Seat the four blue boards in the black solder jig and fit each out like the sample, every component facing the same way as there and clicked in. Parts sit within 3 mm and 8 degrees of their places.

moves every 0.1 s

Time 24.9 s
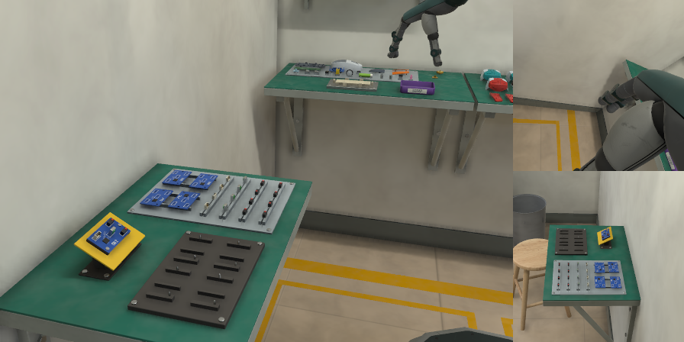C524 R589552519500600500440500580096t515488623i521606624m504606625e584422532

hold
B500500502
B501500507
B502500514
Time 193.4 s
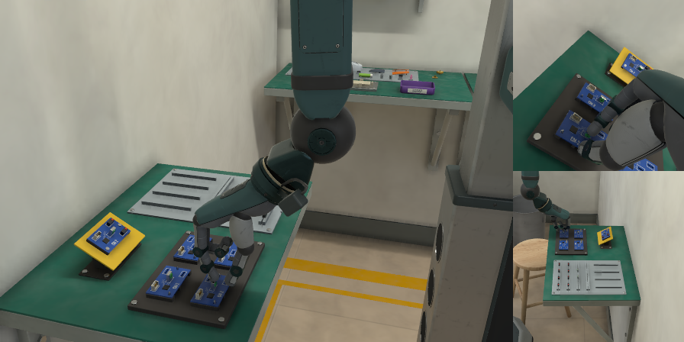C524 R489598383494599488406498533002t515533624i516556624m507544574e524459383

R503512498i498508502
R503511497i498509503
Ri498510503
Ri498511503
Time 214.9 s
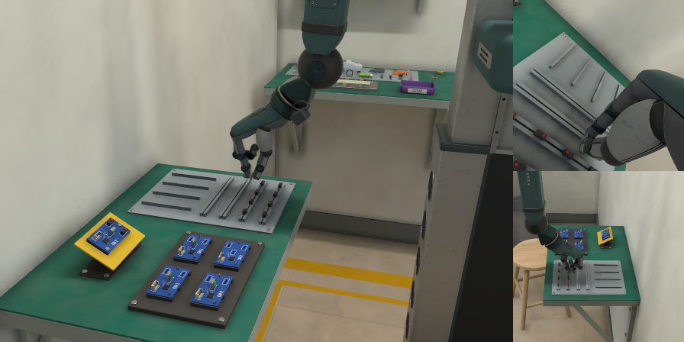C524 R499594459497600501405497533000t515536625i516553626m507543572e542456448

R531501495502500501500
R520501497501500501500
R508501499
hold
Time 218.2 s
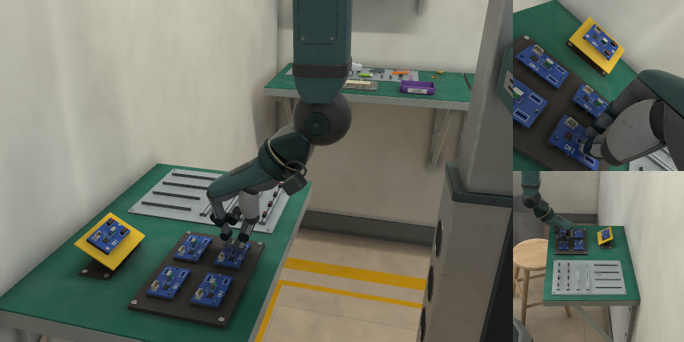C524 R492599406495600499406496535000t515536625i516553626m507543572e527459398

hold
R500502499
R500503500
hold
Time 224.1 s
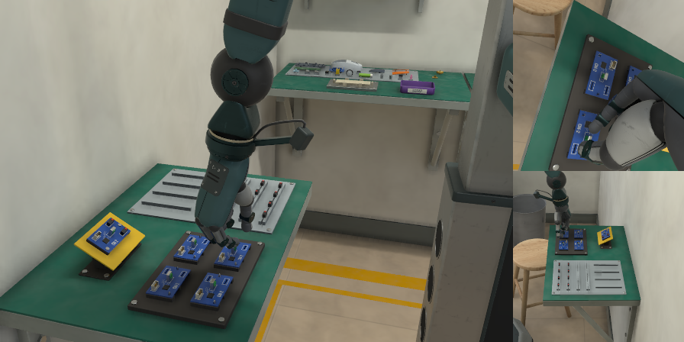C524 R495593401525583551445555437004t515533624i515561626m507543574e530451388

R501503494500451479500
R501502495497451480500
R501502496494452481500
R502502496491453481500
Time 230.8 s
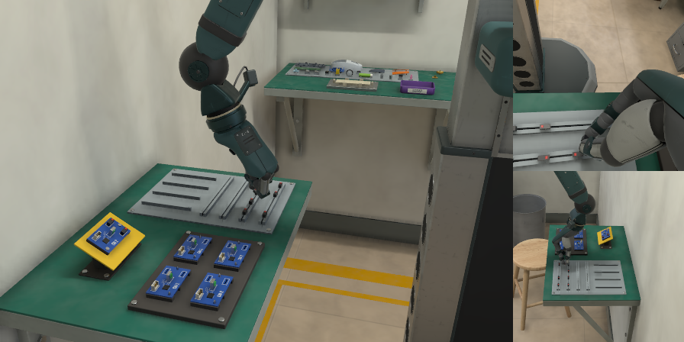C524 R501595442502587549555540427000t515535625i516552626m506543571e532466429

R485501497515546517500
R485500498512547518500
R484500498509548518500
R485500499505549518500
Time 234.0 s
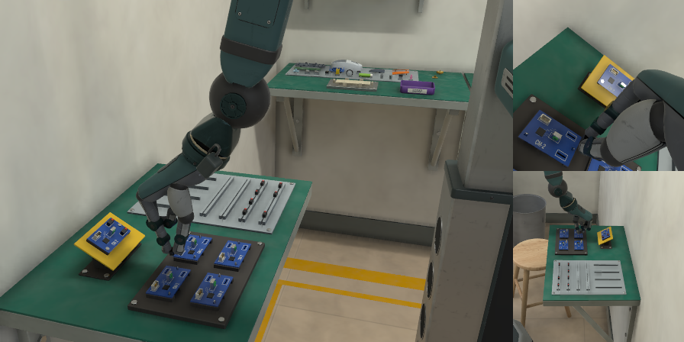C524 R471595396505599488406509533000t515535625i516552626m506543571e526458391

hold
hold
R499501500
R495506496498503501500
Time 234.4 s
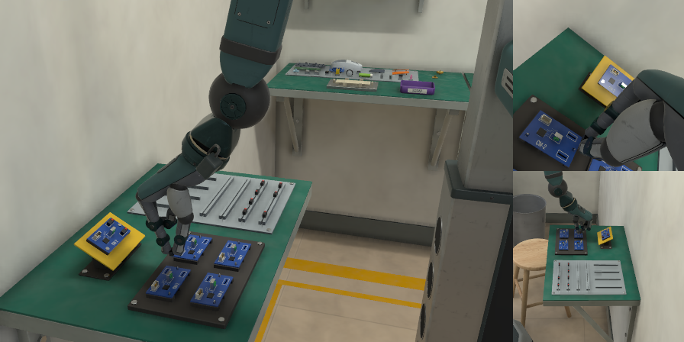C524 R471595396505599488406509532000t515535625i516552626m506543571e526458391

R492510493496505501500
R494510495
R497508499
R500505500
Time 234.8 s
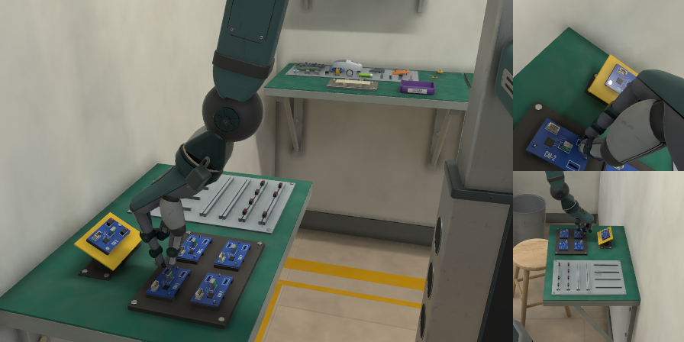C524 R468599394504599485407509536000t515535625i516552626m506543571e524462390

hold
hold
R500500500
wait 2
R500501500
hold
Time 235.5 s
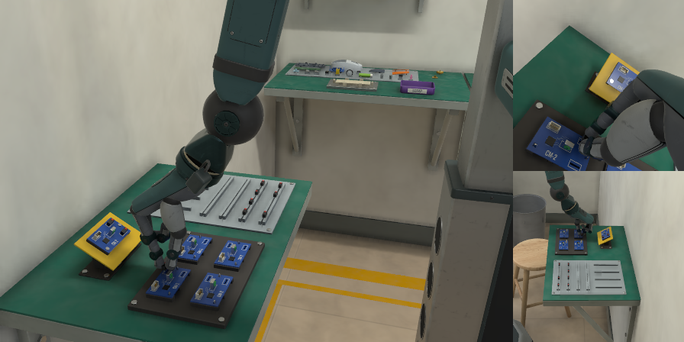C524 R468599394504599485407509536000t515535625i516552626m506543571e524462390

R500502500
R500502500
R500502500
hold
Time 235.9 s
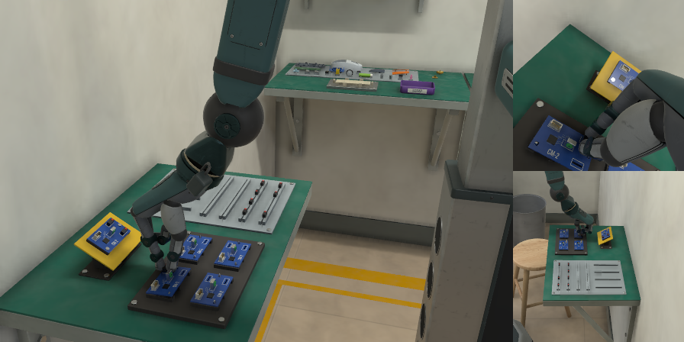C524 R468600394504599485407509536000t515535625i516552626m506543571e523463390

hold
hold
Rt501502499
Rt500501500i500501500
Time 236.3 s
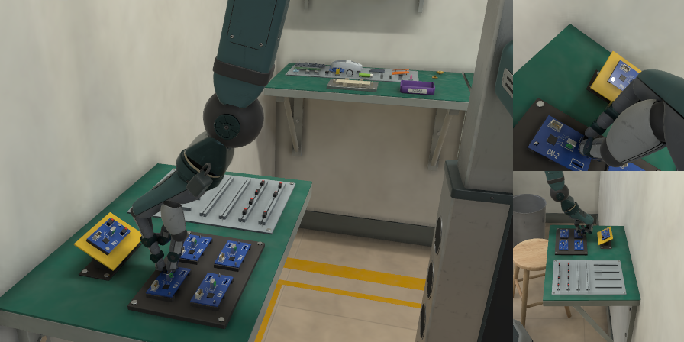C524 R468600394504599485407509536000t515535625i517552626m506543571e523463390

Rt500498500i500503501
Rt500496500i499505501
Rt500494499i498513500m500500501
Ri498510500m500500502
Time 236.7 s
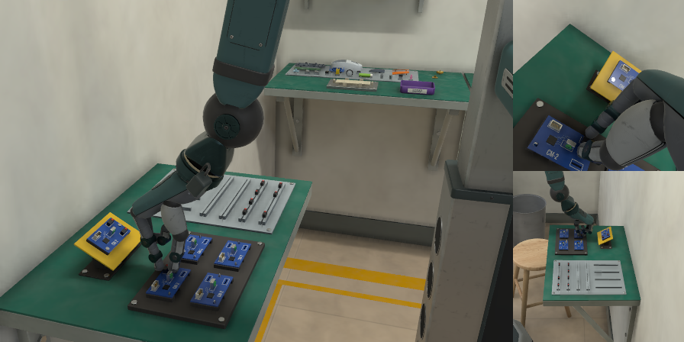C524 R468600394504599485407509536004t515530625i516556627m506543572e523463390

Rt500501500i499506499
Rt501504500
Rm500500501
Ri500499500
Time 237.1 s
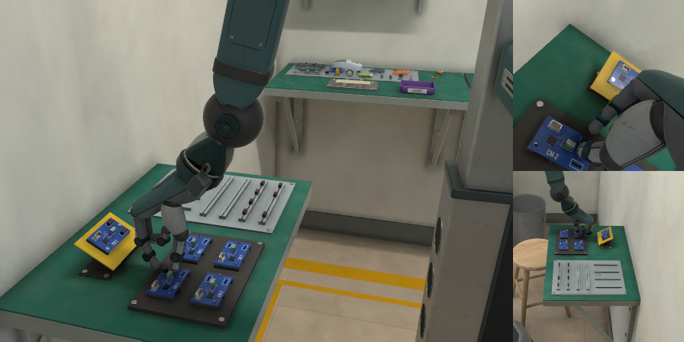C524 R468600394504599485407509536006t515532624i515561626m506543574e523463390

Rt500501500
hold
R501500499
R503499499
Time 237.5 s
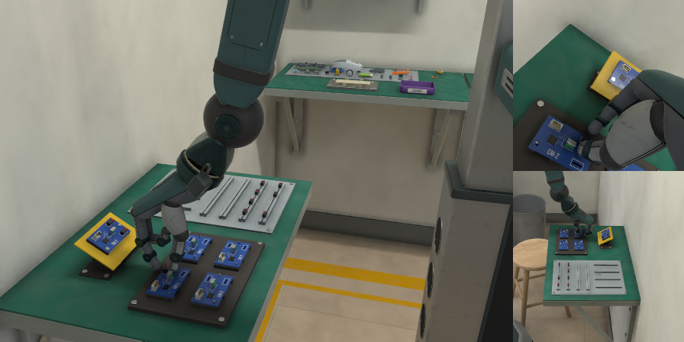C524 R469600394503599485407509536005t515532624i515560626m506543574e523463390

R503497499
R502495499
R502494499501499500500
R502494499502497501500
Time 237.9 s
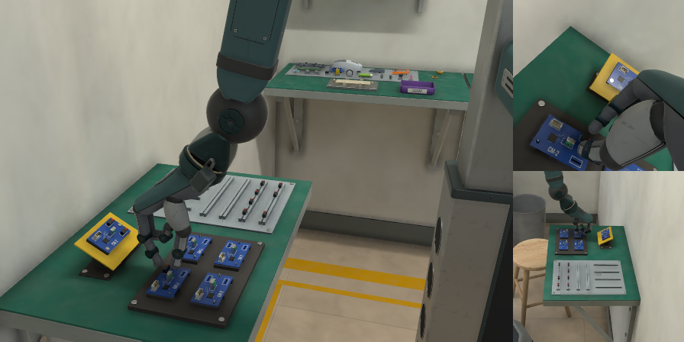C524 R470598394503599485407508535004t515533624i515560626m506543574e524461390

R505496497502496501500
R509498495
R509499495
R505500497
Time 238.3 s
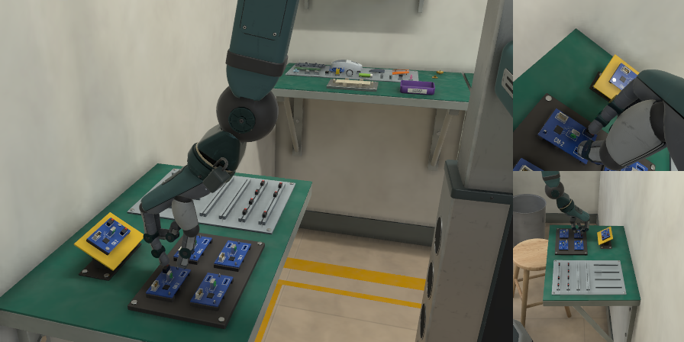C524 R472597392503599487406507533004t515533624i515560626m506543574e525459389

hold
hold
hold
R500503500
R500506500
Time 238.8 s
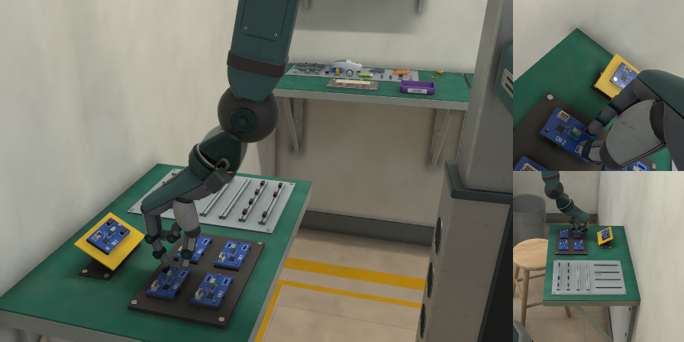C524 R473598392503599487406507533004t515533624i515560626m506543574e525460389

R501507500i500501500
R501508500
R501510501i499505501
R500509501i499507502
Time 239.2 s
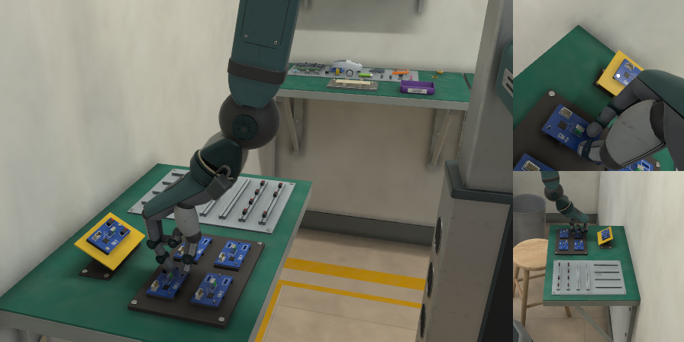C524 R473600392503599487406507533001t515532625i517553623m506543574e524462389

R500507500i498511503
R500506499i498514504
Ri497515504
R499504499i497517504
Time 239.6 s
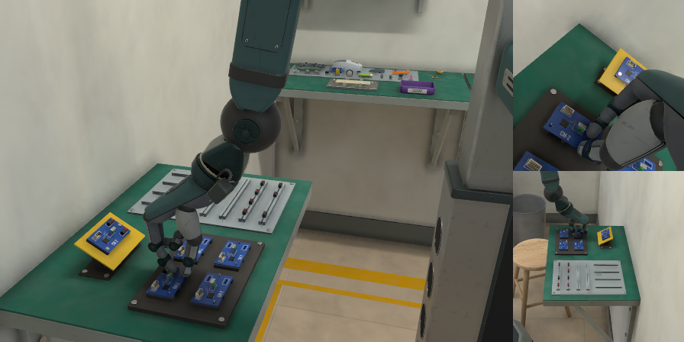C524 R473601392502599487406507533000t515533624i517553623m506543574e523462389

Ri497518504
Ri497519504
Ri497521504
R500503500i497522504
R503501499i497523504
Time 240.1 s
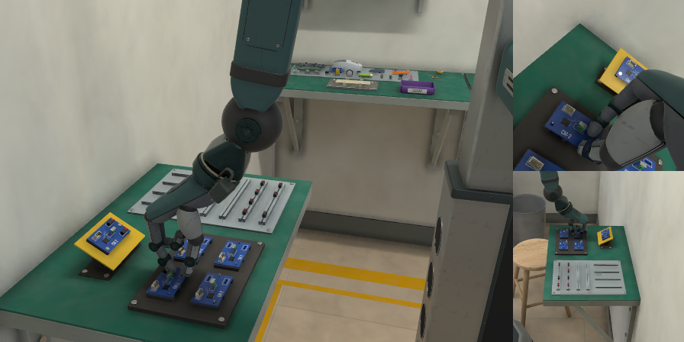C524 R474600392503599487406507533002t515533624i516557624m506543574e524462389

R504500499500499500500i497523503
R504499499i497521503
R502498500i497518502
R499496501500500500500
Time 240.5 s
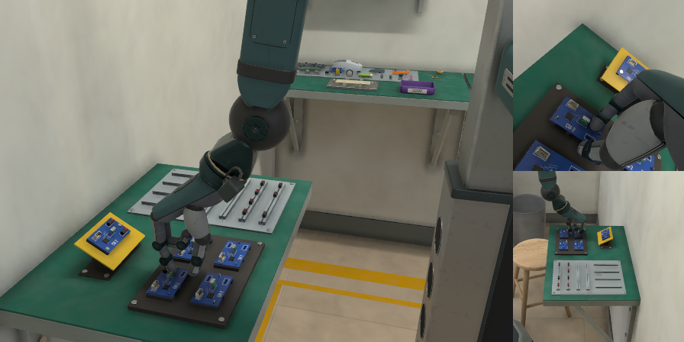C524 R476600391503599487405507532007t515533624i515566626m506543574e524461389

R497494502i498512501
R495493503i498510501
R492496503i498507501
R489498504i499505500
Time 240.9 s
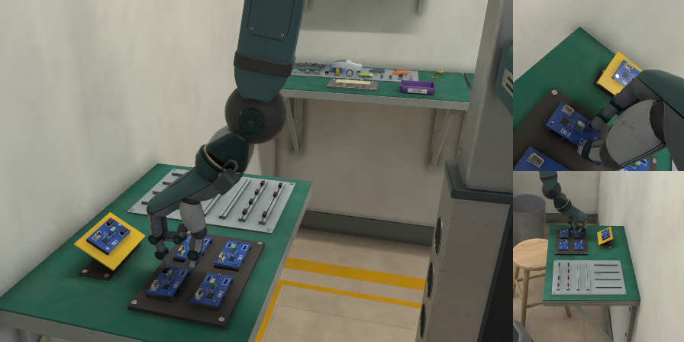C524 R475598391503599487405507532009t515533624i514569627m506543574e525459389

Ri499502500
R497500502i501491499
Ri502489499
R500500500
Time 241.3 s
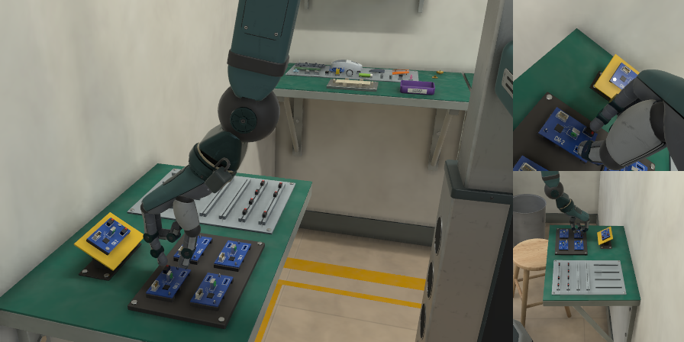C524 R473597392503599487406507532007t515533624i515566627m506543574e525459389

Ri501495499
R500496500
R500492500
R500488500
